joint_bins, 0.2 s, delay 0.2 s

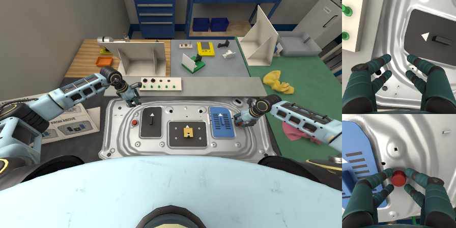R joints 17 76 -49 100 69 -62 121, 368 -416 -8, 0 0 -100, -14 -99 0, 21, tips 19 -19 131, 19 19 131, -19 18 131, -19 -18 131. L joints 52 51 -71 94 -107 70 -125, 481 207 52, 5 -21 -98, -96 -27 1, 28, tips 18 22 131, 19 -22 131, -19 -22 131, -19 22 131. Torso joints 916. Base. Head 0 64. Camera 115 -1 634, 43 0 -90, 0 -100 0

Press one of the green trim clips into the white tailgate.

128 128 128 128 128 128 128 48 128 128 128 128 128 128 128 128 128 128 128 128 131 116 134 107 128 116 139 65 128 128 128 128 128 128 128 128 128 128 128 128 128 128 128 128 128 128
